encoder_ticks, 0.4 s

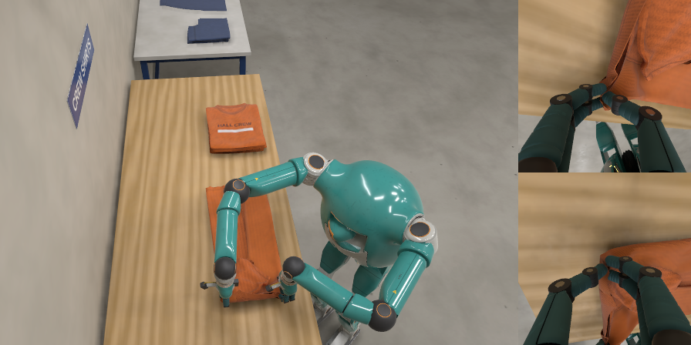R joints 111 49 -87 69 -82 88 -9, 602 -183 878, -6 -9 -99, -61 -78 11, 0, tips 0 -5 142, 12 9 145, -12 9 145. L joints 102 36 -68 98 -90 85 -33, 443 -45 876, -7 -16 -98, -43 -88 18, 0, tips 0 5 141, 12 -6 144, -12 -6 145. Torso joints 413. Base. Camera 1148 433 2375, -52 -46 -72, -68 73 3
3312,2606,1063,2835,1118,3047,1950,0,0,-5,142,12,9,145,-12,9,145,3213,2453,1272,3160,1027,3016,1678,0,0,5,141,12,-6,144,-12,-6,145,413,0,0,2048

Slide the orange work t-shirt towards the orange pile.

3341,2651,1048,2883,1145,3050,1956,0,0,14,130,12,-10,136,-12,-9,136,3254,2437,1272,3162,1052,3032,1710,0,0,-14,130,12,11,135,-12,11,136,413,0,0,2048
